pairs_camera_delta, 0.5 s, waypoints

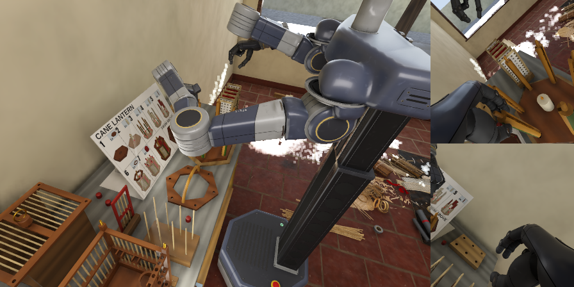R 100 -385 1075, -44 65 62, -89 -40 -22, 30, tips 15 24 124, 24 70 125, 6 69 125, -10 40 66, -21 39 60. L -106 -137 938, -5 73 68, -46 59 -67, 13, tips 14 -33 124, 23 -62 125, 6 -58 125, -10 -43 56, -22 -42 51. Base. Camera 735, 9 -75 -65

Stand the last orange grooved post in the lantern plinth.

R: position x=+0 y=+0 z=+0 grip=-1 thumb thumb_x=+0 thumb_y=+0 thumb_z=+0 index index_x=+0 index_y=+1 index_z=+0 middle middle_x=+0 middle_y=+0 middle_z=+0 ring ring_x=+0 ring_y=+0 ring_z=+0 little little_x=+0 little_y=+0 little_z=+0 | L: position x=-2 y=+3 z=+2 rotation rx=+0.1 ry=-0.1 rz=-0.1 grip=-13 thumb thumb_x=+1 thumb_y=-11 thumb_z=-3 index index_x=-1 index_y=+8 index_z=-3 middle middle_x=+1 middle_y=+3 middle_z=-1 ring ring_x=+0 ring_y=+0 ring_z=+0 little little_x=+0 little_y=+0 little_z=+0 | base forward=+0 left=+0 turn_left=+0.0
